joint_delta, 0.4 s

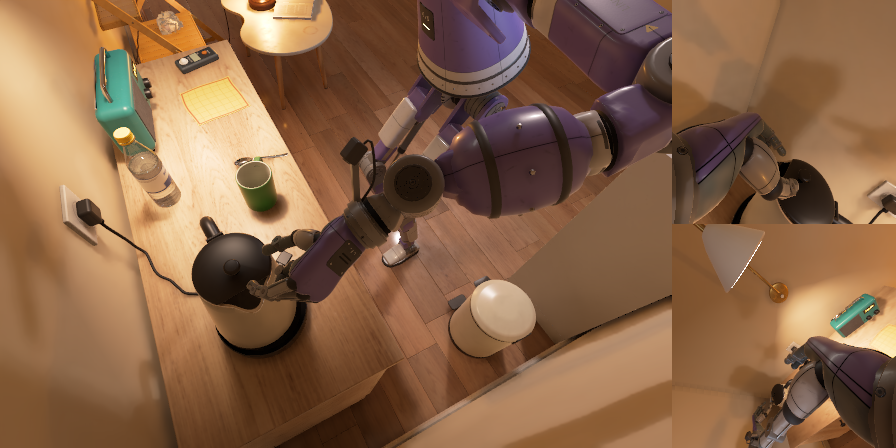R joints 131 43 -42 135 -93 90 -17, 346 -8 606, 27 93 -24, 83 -35 -43, 96, tips 15 -12 123, 21 106 124, 4 106 125, -13 107 122. L joints -27 95 33 107 22 -23 143, 571 400 267, 64 -54 -55, -64 -77 0, 23, tips 15 -20 124, 15 -74 125, 6 -44 75, -10 -40 66. Torso joints 455. Camera 563 618 702, -21 -47 -86, -90 44 -1

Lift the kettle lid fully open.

R499500500500500499499500 L486510505497476500530500t500500500i500500500m500500500r500499500
